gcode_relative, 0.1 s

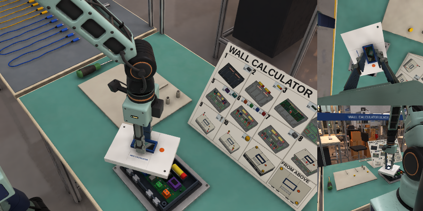R 431 -176 119, 0 1 -100, 85 52 0, 35. Base. Camera 140 -582 790, 44 52 -73, 76 -65 0

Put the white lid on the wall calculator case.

G91 G1 X2.1 Y-7.6 Z0.4 A0.1 B0.0 C-3.9 S25.3
